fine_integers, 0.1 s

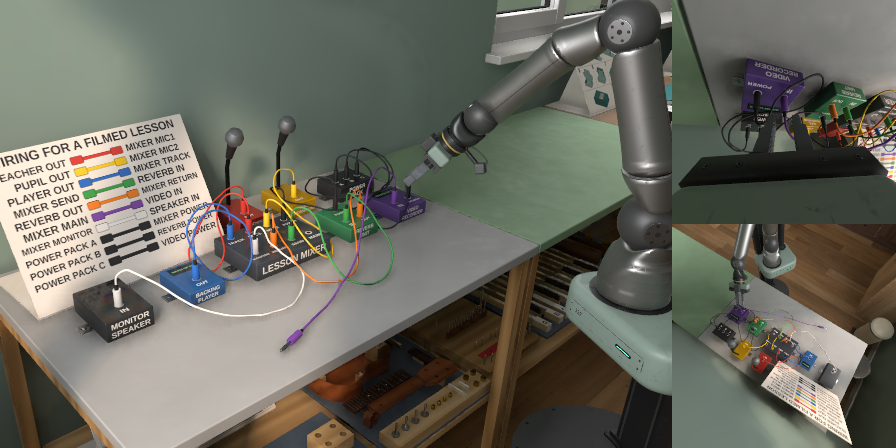R 368 -406 105, 51 -41 -76, 63 78 0, 24. Base. Camera 994 938 687, -28 -86 -43, -95 30 3
36765,-40644,10543,8146,23190,-3034,2354,0,0,0

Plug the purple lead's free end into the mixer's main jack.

36833,-40612,11594,8361,23158,-2932,2354,3,-6,-4
